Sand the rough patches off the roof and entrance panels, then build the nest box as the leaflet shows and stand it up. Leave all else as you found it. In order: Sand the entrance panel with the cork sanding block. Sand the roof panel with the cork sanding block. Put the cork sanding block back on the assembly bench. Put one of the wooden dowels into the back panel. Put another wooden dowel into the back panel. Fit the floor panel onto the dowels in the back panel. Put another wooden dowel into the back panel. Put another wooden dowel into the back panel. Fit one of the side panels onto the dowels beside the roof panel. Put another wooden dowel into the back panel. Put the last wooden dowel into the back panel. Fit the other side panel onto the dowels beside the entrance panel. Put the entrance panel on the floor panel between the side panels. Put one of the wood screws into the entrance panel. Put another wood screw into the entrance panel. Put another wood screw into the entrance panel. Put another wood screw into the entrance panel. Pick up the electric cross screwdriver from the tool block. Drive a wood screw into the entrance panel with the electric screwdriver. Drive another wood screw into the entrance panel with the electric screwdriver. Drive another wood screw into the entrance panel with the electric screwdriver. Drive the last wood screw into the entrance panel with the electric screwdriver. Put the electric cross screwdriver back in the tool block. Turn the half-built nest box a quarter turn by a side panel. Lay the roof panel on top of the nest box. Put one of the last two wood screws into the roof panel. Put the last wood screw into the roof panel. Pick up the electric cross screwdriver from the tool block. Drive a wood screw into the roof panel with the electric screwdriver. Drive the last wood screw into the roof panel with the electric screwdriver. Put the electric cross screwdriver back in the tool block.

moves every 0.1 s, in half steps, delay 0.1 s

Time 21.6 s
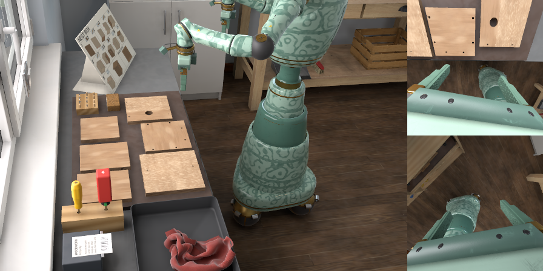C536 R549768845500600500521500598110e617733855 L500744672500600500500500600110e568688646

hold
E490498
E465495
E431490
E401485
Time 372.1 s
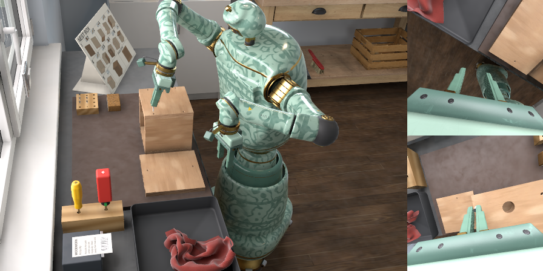C536 R474740621473596493478502598006e483676697 L538755566500600500450500587044e609708552

R499512502
R497506501
R499504502
R499504502
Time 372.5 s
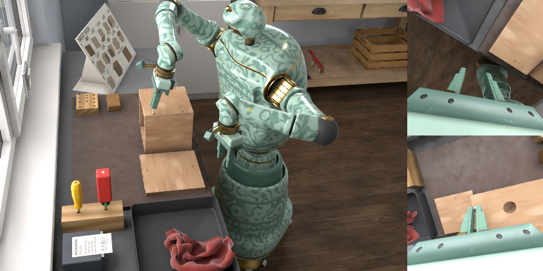C536 R474742621474596494479501598006e483677696 L539755566500600500450500587044e609708552

R500506500
R500510500
hold
hold
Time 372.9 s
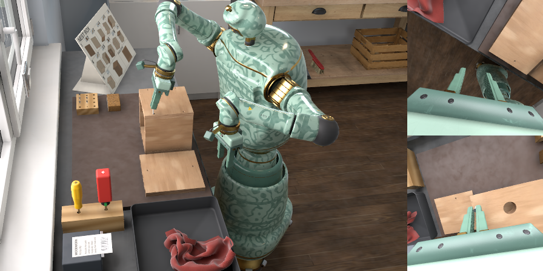C536 R474742621474596493479501598006e483677696 L539755566500600500450500587044e609708552

hold
hold
R500494500
R502480501
R502478501
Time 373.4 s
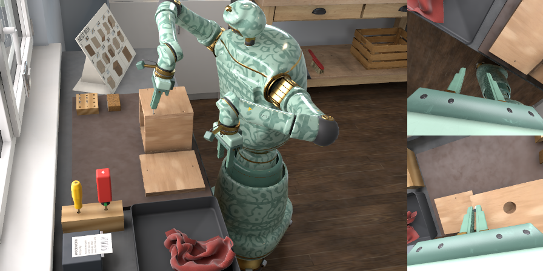C536 R474741621474596494479501598006e483677696 L538755565500600500450500587044e609708552

hold
hold
hold
hold
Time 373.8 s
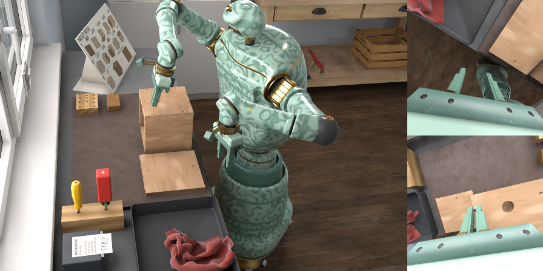C536 R474740621474596494479501598006e483676696 L539755566500600500450500587044e609708552

hold
R504506500501498503500
R507512500500498504500
R505512499
R500506500
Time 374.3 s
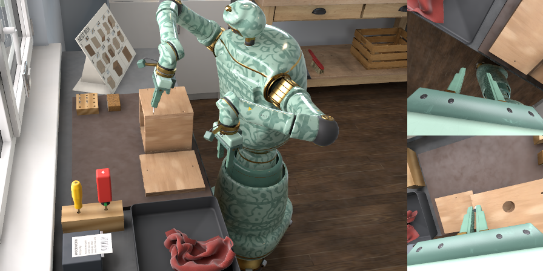C536 R475741621472596493478501598006e484676696 L539755566500600500450500587044e609708552

R497504501
R497504501
R500506500
R502508501
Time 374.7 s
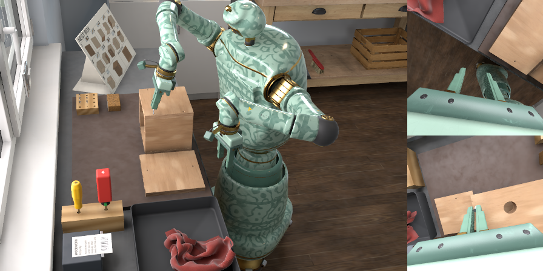C536 R475742621472596493478501598006e483677696 L539755566500600500450500587044e609708552

hold
R502508501
hold
hold
R502506501
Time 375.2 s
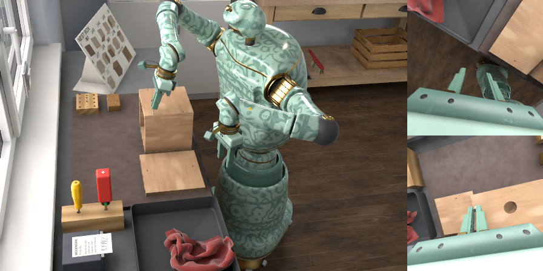C536 R475742621472596493478501598006e483677696 L539755566500600500450500587044e609708552

R502492501
R502478501
R500476500
hold
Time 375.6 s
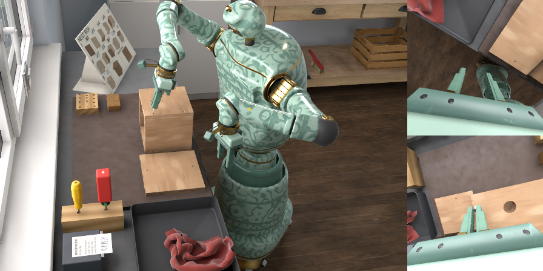C536 R475740620472596493478501598006e484676696 L538755565500600500450500587044e609708552

hold
hold
R502500501
Re506494501
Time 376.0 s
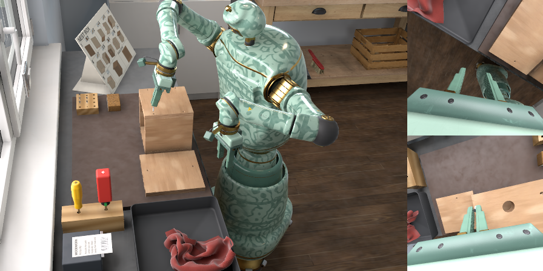C536 R475739621472596493478501598006e484676696 L539755566500600500450500587044e609708552

R502500501
R502500501
hold
hold
R501508503501500498500
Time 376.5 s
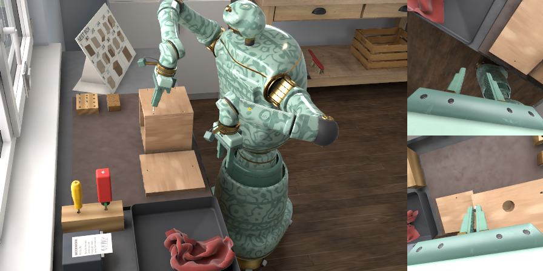C536 R475740621472596493479501598006e485675696 L539755566500600500450500587044e609708552

R501516505
R500514504
R499506502
R497504501
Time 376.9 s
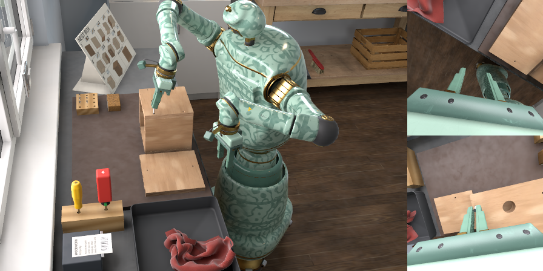C536 R475742621473596494478500598006e484676696 L539755566500600500450500587044e609708552

R497504501
R499506502
R499510502
hold
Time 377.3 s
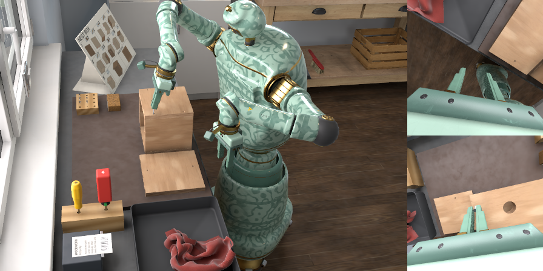C536 R475742621473596493478501598006e483676696 L539755566500600500450500587044e609708552

R500510500
hold
hold
R499494502501498498500
R501480503
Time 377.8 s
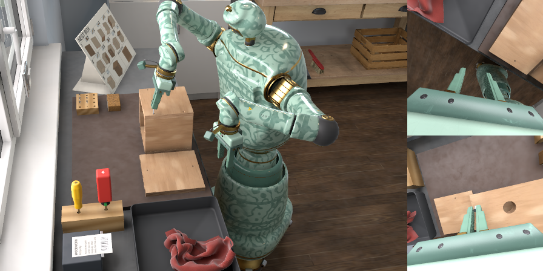C536 R475742621473596494478500598006e484676696 L539755566500600500450500587044e609708552

R502478501
hold
hold
hold
